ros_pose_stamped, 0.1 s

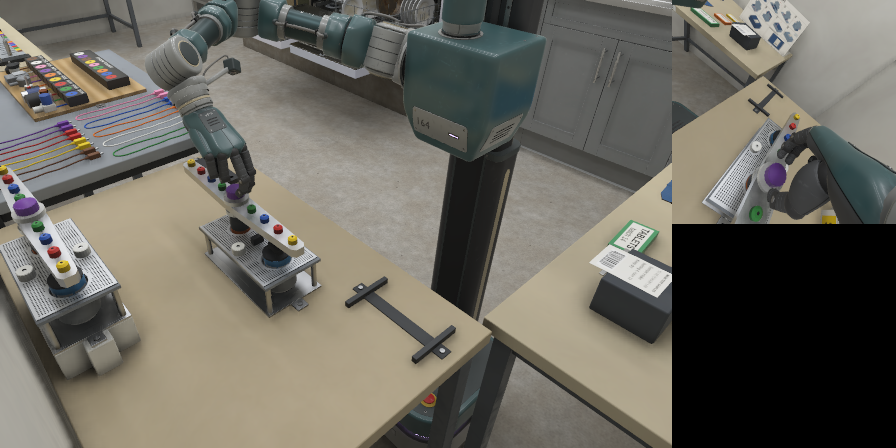R 478 -145 976, -1 0 -100, -6 100 0, 42, tips 15 18 124, 24 75 126, 6 75 126, -10 41 66, -21 39 59. Base. Camera 834 558 1458, -52 -61 -60, -76 65 -1
pose: {position: {x: 0.4783, y: -0.1453, z: 0.9763}, orientation: {x: 0.029, y: -1.000, z: 0.001, w: 0.006}}
gripper: {position: 0.0418}
thumb: {thumb_x: 0.0150, thumb_y: 0.0184, thumb_z: 0.1242}
index: {index_x: 0.0240, index_y: 0.0753, index_z: 0.1255}
middle: {middle_x: 0.0060, middle_y: 0.0751, middle_z: 0.1256}
ring: {ring_x: -0.0098, ring_y: 0.0407, ring_z: 0.0657}
little: {little_x: -0.0215, little_y: 0.0389, little_z: 0.0593}
base: {forward: 0.0000, left: 0.0000, turn_left: 0.000}

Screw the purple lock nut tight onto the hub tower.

pose: {position: {x: 0.4789, y: -0.1441, z: 0.9759}, orientation: {x: 0.279, y: -0.960, z: -0.001, w: 0.007}}
thumb: {thumb_x: 0.0148, thumb_y: 0.0183, thumb_z: 0.1242}
middle: {middle_x: 0.0060, middle_y: 0.0750, middle_z: 0.1255}
ring: {ring_x: -0.0098, ring_y: 0.0407, ring_z: 0.0656}
little: {little_x: -0.0210, little_y: 0.0392, little_z: 0.0594}
base: {forward: 0.0000, left: 0.0001, turn_left: 0.000}
